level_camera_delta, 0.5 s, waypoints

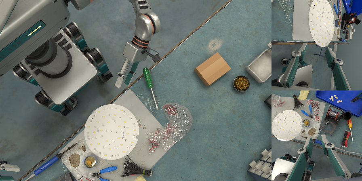R -400 739 -157, 49 85 -22, -42 0 -91, 25. L -54 942 179, -37 59 -71, -58 -75 -32, 52. Camera 1039, 0 99 15, 100 0 0

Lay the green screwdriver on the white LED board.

R500500500 L592485555534524437500
